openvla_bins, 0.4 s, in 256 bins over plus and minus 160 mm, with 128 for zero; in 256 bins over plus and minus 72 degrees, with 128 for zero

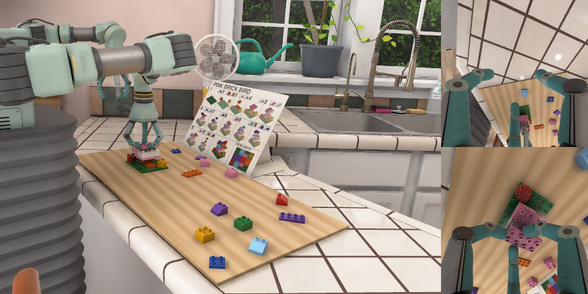R -250 -1 1228, -5 95 30, 80 -14 58, 31, tips 0 -22 131, 22 11 132, -22 10 132. L -415 -201 1480, -5 96 28, 58 -20 79, 80, tips 0 48 146, 42 -23 146, -42 -24 146. Base. Camera 442, 5 -96 -28

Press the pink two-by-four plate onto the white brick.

128 133 130 127 128 128 29 128 128 128 128 128 128 128 128 128 128 128 128 128 128 128 144 128 128 128 128 128 128 128 128 128 128 128 128
